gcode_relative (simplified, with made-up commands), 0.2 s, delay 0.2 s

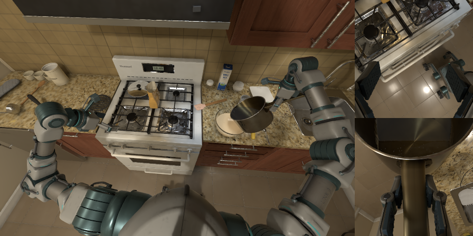R 591 -374 340, -3 -8 -100, 94 -34 0, 31. L 334 377 352, 49 -28 -82, -49 -87 1, 96. Base. Camera 62 13 872, 56 12 -82, 20 -98 0

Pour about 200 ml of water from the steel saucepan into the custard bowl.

T1 G91 G1 X0.9 Y3.5 Z0.8 A-1.4 B0.9 C0.0 S0.0
